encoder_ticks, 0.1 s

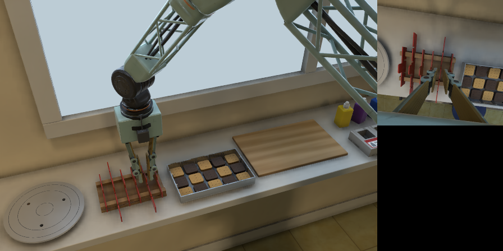R joints -38 48 93 0 40 38, 696 516 62, -1 0 -100, -1 -100 0, 20. Torso joints 107. Camera -145 655 873, 76 -26 -60, -33 -94 -1
1619,2594,3104,2051,2498,2481,20,107

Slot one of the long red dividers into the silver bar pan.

1619,2600,3108,2051,2486,2481,20,107
